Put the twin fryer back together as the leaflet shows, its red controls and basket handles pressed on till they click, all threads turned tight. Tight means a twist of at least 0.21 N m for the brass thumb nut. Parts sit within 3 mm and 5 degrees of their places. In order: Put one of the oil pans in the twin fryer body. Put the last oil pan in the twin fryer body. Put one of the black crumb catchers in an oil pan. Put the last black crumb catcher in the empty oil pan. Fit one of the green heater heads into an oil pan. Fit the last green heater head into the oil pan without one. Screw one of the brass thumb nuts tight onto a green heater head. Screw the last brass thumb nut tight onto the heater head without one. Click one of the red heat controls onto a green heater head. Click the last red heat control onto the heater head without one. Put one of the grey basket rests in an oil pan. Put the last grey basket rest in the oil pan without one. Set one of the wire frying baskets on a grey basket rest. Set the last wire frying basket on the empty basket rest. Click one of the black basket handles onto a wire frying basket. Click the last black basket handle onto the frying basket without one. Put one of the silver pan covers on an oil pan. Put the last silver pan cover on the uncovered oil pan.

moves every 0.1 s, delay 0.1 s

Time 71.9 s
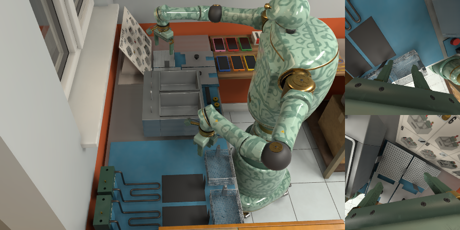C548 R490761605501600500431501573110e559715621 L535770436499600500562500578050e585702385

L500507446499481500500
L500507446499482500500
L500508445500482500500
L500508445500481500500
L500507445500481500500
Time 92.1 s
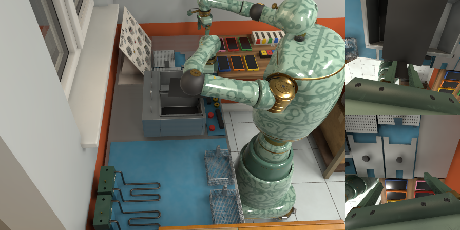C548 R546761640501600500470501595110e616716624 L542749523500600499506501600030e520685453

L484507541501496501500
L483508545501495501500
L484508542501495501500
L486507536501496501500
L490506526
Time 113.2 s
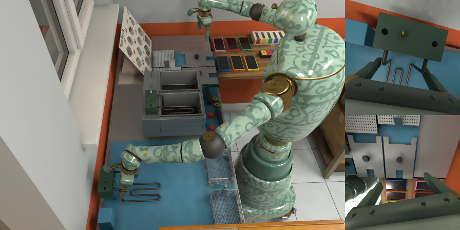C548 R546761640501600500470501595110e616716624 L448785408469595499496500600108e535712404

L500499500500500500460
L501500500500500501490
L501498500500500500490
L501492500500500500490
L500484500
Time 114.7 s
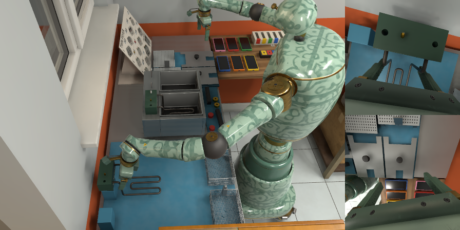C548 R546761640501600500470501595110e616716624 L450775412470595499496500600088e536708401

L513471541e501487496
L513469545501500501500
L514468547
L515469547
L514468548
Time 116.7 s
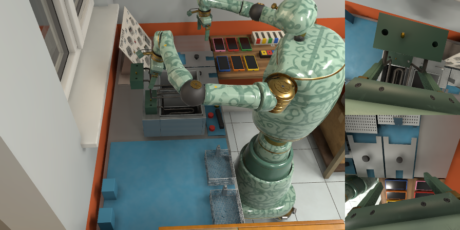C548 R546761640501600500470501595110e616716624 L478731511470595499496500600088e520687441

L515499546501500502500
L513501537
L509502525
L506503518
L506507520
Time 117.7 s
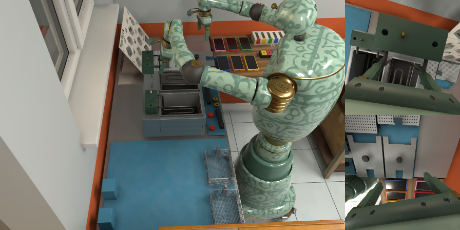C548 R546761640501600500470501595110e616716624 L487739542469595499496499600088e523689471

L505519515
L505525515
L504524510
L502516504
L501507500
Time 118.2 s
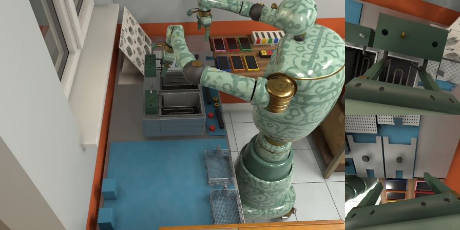C548 R546761640501600500470501595110e616716624 L489751549469595499496500600088e525695478

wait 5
L501497499
hold
L501497499
hold
hold
L501502500499501501500
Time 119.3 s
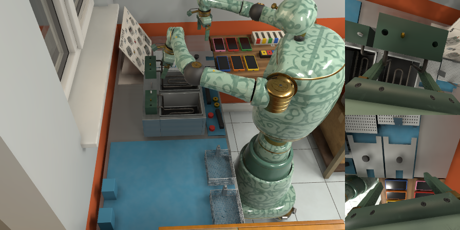C548 R546761640501600500470501595110e616716624 L489752548469595499496499600088e525697478

L501507500
L501511500499501501500
L501511500
L501513500
L501514499
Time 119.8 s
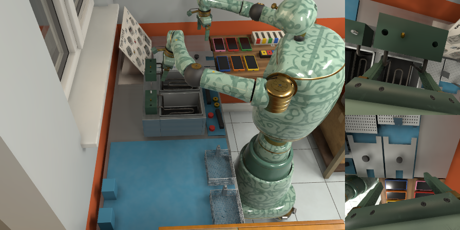C548 R546761640501600500470501595110e616716624 L489758549469595499497501600088e525699479

L501513499
L501510499
L501509499
L500508500
L500510500
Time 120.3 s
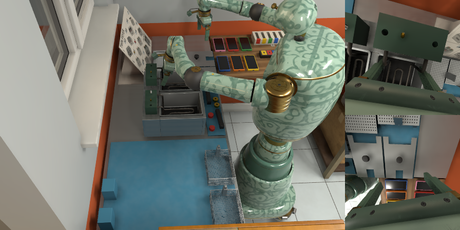C548 R546761640501600500470501595110e616716624 L489765548469595499497501600088e525704479

L501512500
L501512499
L501508499
L501504499
hold
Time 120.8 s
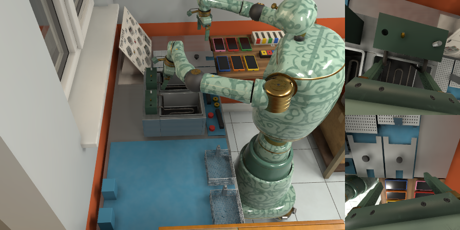C548 R546761640501600500470501595110e616716624 L489771548469595499497500600088e526707480

hold
L500500500500500500510
hold
hold
hold
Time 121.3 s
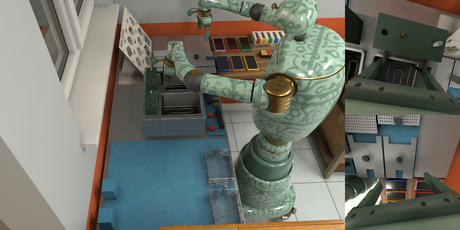C548 R546761640501600500470501595110e616716624 L489772548469595499497500600098e526708480

L501495500
L501487499
L500477499
L500468499e498480498
L502466499500501500500e498478497
L505471499499502500500
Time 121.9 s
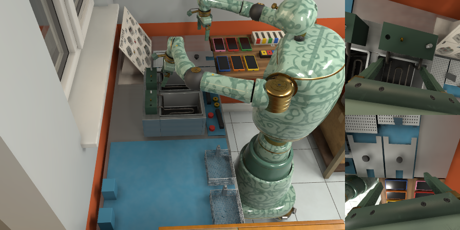C548 R546761640501600500470501595110e616716624 L489765548469595499497500600098e525703479

L512482498499505499460
L522493496500509497460
L534502494500513495460
L545506492499518494500
L552508491498521493500
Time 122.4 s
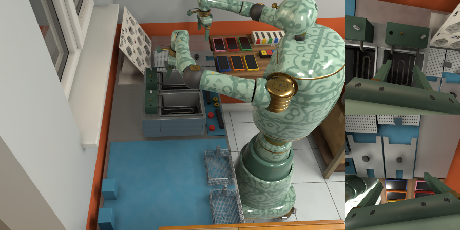C548 R546761640501600500470501595110e616715624 L497756547472596502510500600058e523698474

L555509490498522493500
L556509490498522493500
L557509490497523493500
L556509490496523493500
L555509490495523493500
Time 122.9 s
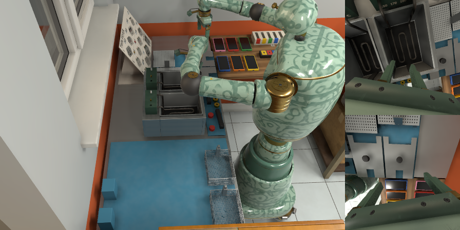C548 R546761640501600500470501595110e616715624 L525760542484598508547501588040e521700467

L550509490496520494500
L542508491496517495500
L531508493497512496500
L521508496498508497500
L517513497498507498500
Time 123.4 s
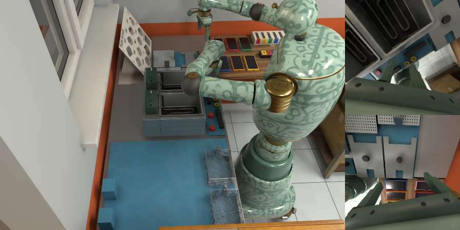C548 R546761640501600500470501595110e616715624 L548764538495600504573501568040e522702469

L517521496498507499500
L520532495498508499500e504527505
L522541495498509498500
L519545495498508498500
L513543496499506499500
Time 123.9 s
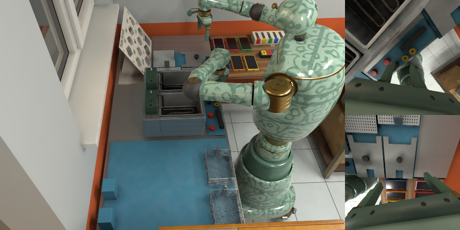C548 R546761640501600500470501595110e616716624 L557778536499600501582501558040e524713472

L508535497
L504524499500501500500
L501514500
L500506500
hold
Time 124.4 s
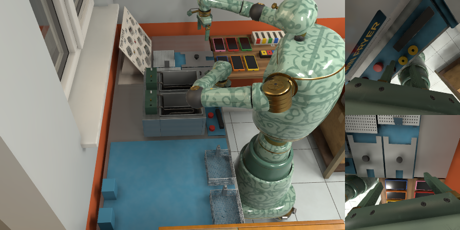C548 R546761640501600500470501595110e616716624 L561794535500600500585501553040e527724473

hold
hold
L500504500
L501510501
L501515501
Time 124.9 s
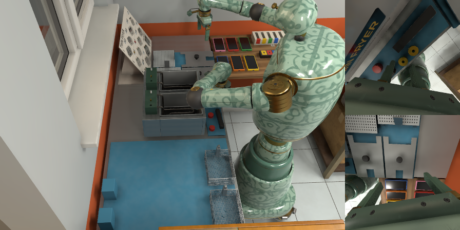C548 R546761640501600500470501595110e616716624 L561796535500600500585501553040e527725473

L500516500
L501514500
L500510500
L501505500
hold
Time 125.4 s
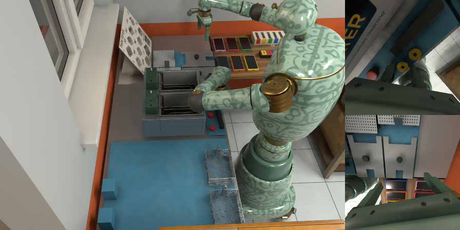C548 R546761640501600500470501595110e616716624 L561803535500600500585501553040e529730473

hold
L500500500500500499460
hold
hold
hold
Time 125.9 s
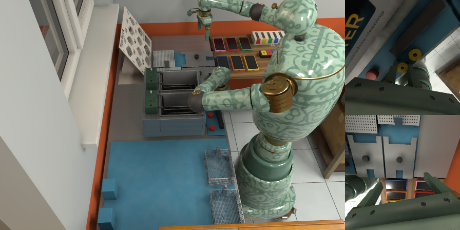C548 R546761640501600500470501595110e616716624 L561803536501600500585500553025e529730473

L500498499
L500492499
L500484500
L500481500
L501483500
L501490500
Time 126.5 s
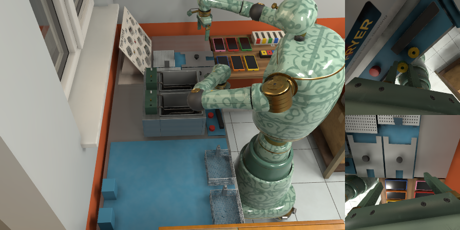C548 R546761640501600500470501595110e616716624 L561798535500600500585500553025e528727473

L501496500
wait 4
L500500500
hold
hold
hold
L500492499
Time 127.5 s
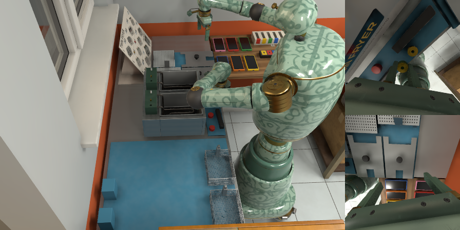C548 R546761640501600500470501595110e616716624 L561795536500600500585500553025e527725473

L499483499
L496470499500497500500e494483497
L492462498500493500500e492476495
L483456496500488500500
L476455495500483500500
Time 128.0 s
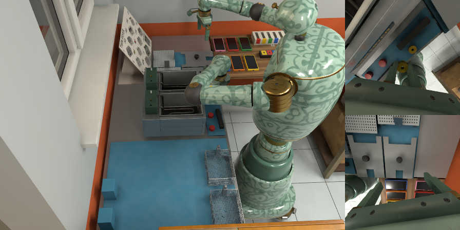C548 R546761640501600500470501595110e616715624 L559782535500600500581500559025e525718472

L474459494500481500500
L476465494500483500500
L480475495500486500500
L484484496500488500500
L482489496500487500500
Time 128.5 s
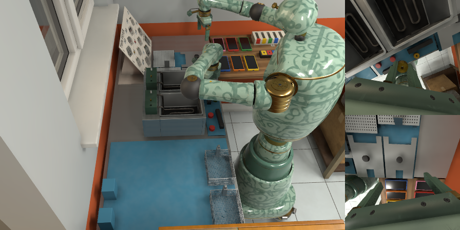C548 R546761640501600500470501595110e616715624 L547765532500600501561499579025e521702465

L478491495500484500500
L467490492500477500500
L458489490500471500500
L452488489500467500500
L449488489500464500500e499490485
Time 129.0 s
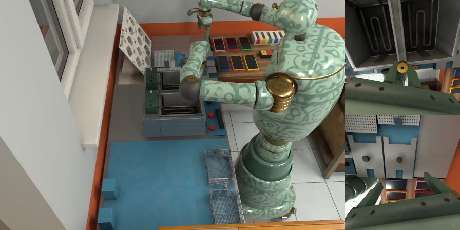C548 R546761640501600500470501595110e616715624 L530760528501600501525499597025e520697457

L448488488500463501500e499493486
L449488488500463501500
L449487488500464500500
L448487488500464500500
L448488488500464501500
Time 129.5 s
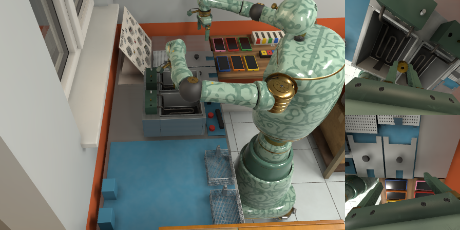C548 R546761640501600500470501595110e616716624 L504754522501600501460499592025e519692451

L449489488500464501500
L454492490500467501500
L460495491500471501500
L471498493499479501500
L481499496500487500500
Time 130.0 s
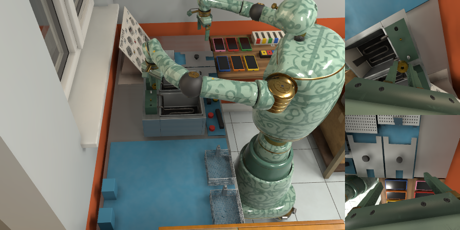C548 R546761640501600500470501595110e616716624 L480749517500600501416499554025e520690455

L491499498500494500500
hold
hold
hold
L501506500
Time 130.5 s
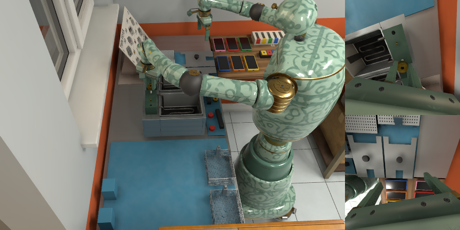C548 R546761640501600500470501595110e616716624 L476749516500600501412500547025e520690458

L501511500499500500500
L501513500
L501510500
L501509500
L500507500500503501500
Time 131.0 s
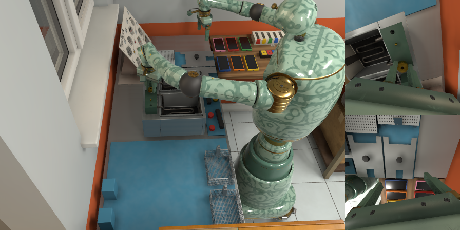C548 R546761640501600500470501595110e616716624 L476754516500600500412500547025e520693458

L501505500500521500500
L501503500500541500500
L501503500500553499500
L501502500500555499500
L501502500500555500500
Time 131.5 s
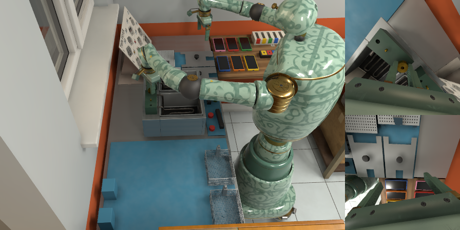C548 R546761640501600500470501595110e616716624 L476756516499600500452500588025e520696458

L501502500499555500500
L501502500499555499500
L501502500499555499500e501507502
L501502500499555499500
L501502499499555500500
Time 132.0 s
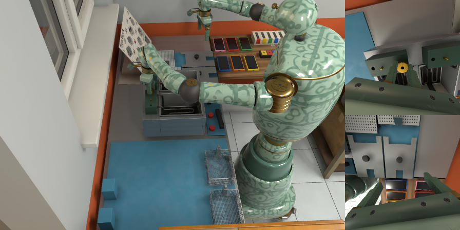C548 R546761640501600500470501595110e616716624 L476756516499600500545500589025e520700458

L501502499499555500500
L501502499499556500500
L501502499499555500500
L501502499499555500500
L501502499499555500500
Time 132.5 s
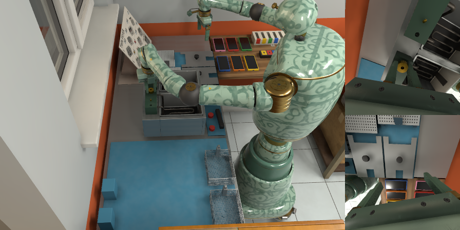C548 R546761640501600500470501595110e616715624 L476756516499600500599500513025e520704458

L501502499499555500500
L501502499499555500500
L501502499499555500500
L501502499499556500500
L501502499499556500500e500505503
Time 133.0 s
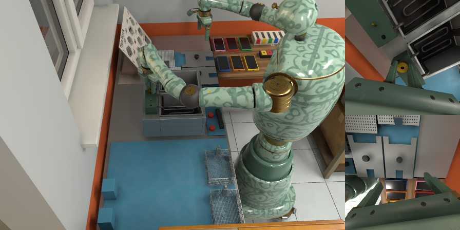C548 R546761640501600500470501595110e616715624 L476756516500600500567500425025e520708459

L501502499499555500500
L501502499499555500500
L501502499499555500500
L501502499499555500500
L501502499499555500500
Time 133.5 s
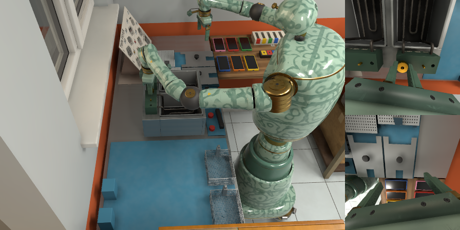C548 R546761640501600500470501595110e616715624 L476756516499600500485500401025e521711459

L501502499499552500500
L501502499499534500500
hold
hold
hold
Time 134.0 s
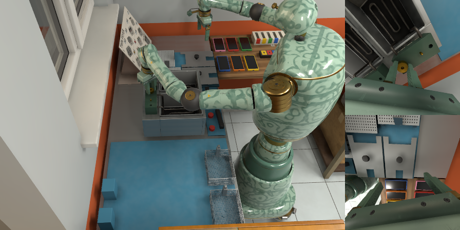C548 R546761640501600500470501595110e616715624 L476756516499600500426500433025e521714460

L501502500499500500511
hold
hold
hold
L500499499500489500500
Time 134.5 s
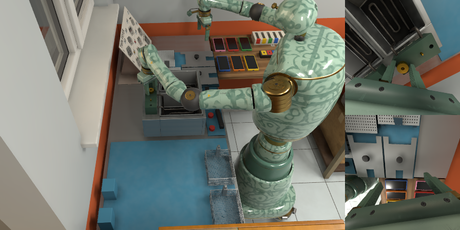C548 R546761640501600500470501595110e616715624 L476757516499600500426499433036e521714461

L500499499500468500500
L500499499500452500500
L501499500500446500500
L501499500500445501500
L500499500500445501500
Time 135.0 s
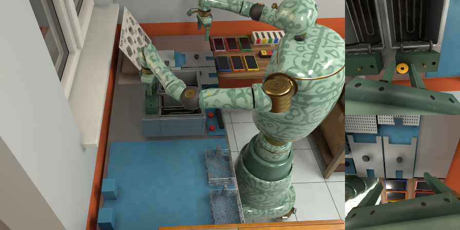C548 R546761640501600500470501595110e616715624 L476756516500600500485500401036e521712460

L500500499501445500500
L501500499501445500500
L501499499500445500500e498490497
L501499500500446500500
L500499500500445501500
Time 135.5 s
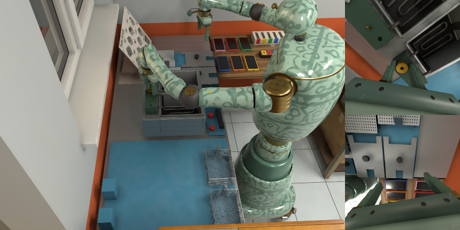C548 R546761640501600500470501595110e616716624 L476756516500600500574500433036e520709459

L501499500500445500500
L500499500500445500500
L500500500500446500500
L501499500501446501500
L501499499501445501500
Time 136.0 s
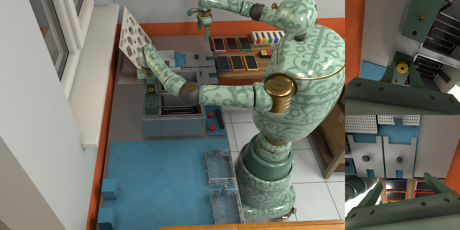C548 R546761640501600500470501595110e616716624 L476756516500600499597500524036e520705459

L501499499500445500500
L500499500500445500500
L500500501500445500500e501489501
L500500500501445500500
L501498499501457500464
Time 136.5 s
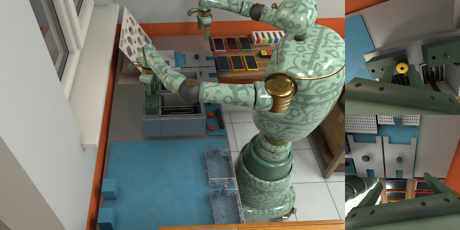C548 R546761640501600500470501595110e616716624 L476756516500600499534501594036e520701458

L501498499500478500500
L501498500500507500500
L501498500500534500500
L501498500500551500500
L501498500500557500500
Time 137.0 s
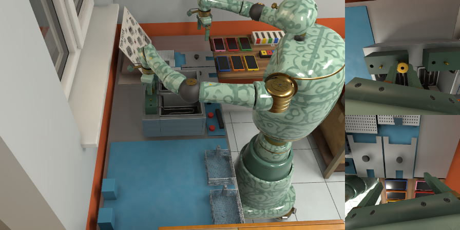C548 R546761640501600500470501595110e616715624 L476756516500600500535500594025e520700458

L501498500500558500500
L501498500500558500500
L501498500499558500500
L501498500499558500500
L501498500500558500500
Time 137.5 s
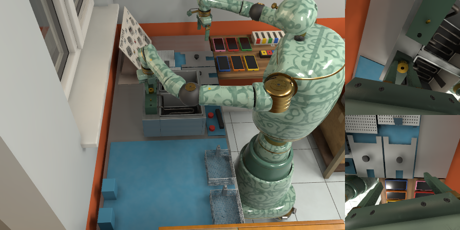C548 R546761640501600500470501595110e616715624 L476756516500600500598501518025e520705458

L501498500500558500500
L501498500499558500500
L501498500499558500500e501503502
L501498500499558500500
L501498500499558499500
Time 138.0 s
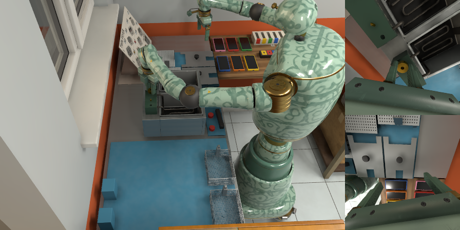C548 R546761640501600500470501595110e616715624 L476756516499600500565501424025e520708459

L501498500499558499500
L501498500499558500500
L501498499499558500500
L501498499499558500500
L501498499499557500500
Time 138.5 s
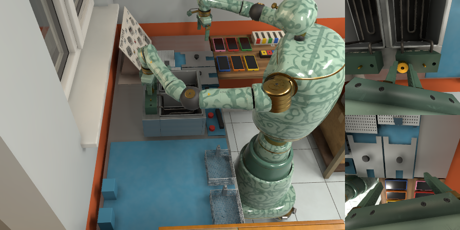C548 R546761640501600500470501595110e616715624 L476756516500600500468500405025e521712460

L501498499499558500500
L501498499499546500500
L501498499499523500500
hold
hold
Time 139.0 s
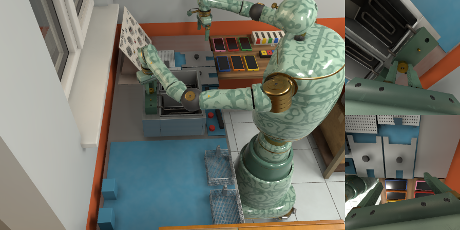C548 R546761640501600500470501595110e616715624 L476756516500600500413500450025e522715461

L501498499500500500511
hold
hold
L501499500499500500500
L501500500499497500500
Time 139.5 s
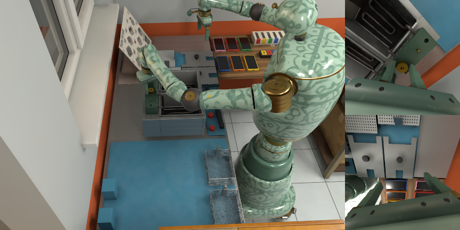C548 R546761640501600500470501595110e616715624 L476756516500600500413500450036e522715461

L501500500500478500500
L501499499500458500500
L500499499500448501500
L500499500500446501500
L501500500501445500500
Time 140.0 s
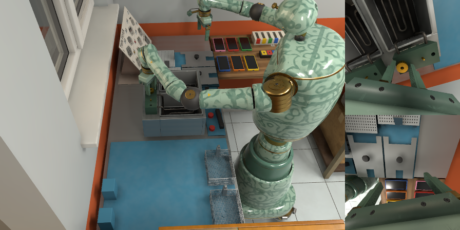C548 R546761640501600500470501595110e616715624 L476756516500600499447499415036e521713461

L501499500501445500500
L500499499500445500500
L500499500500445500500
L500499500500445500500e498489498
L501499500500445501500
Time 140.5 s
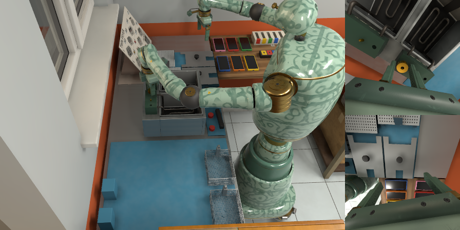C548 R546761640501600500470501595110e616715624 L476756516500600500550500413036e521710460

L501499499500445501500
L501499500500446500500
L500499500501446500500
L500500500501446500500
L501500499500445500500
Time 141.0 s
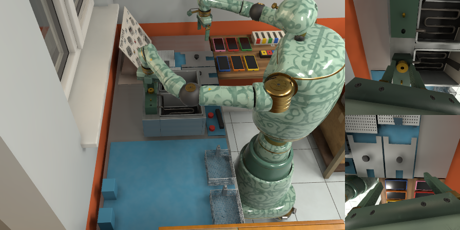C548 R546761640501600500470501595110e616715624 L476756516499600500600501493036e520705458

L501499499500445500500
L501499500500445500500
L500499500501445500500
L500499500500445501500
L500499499500446500500
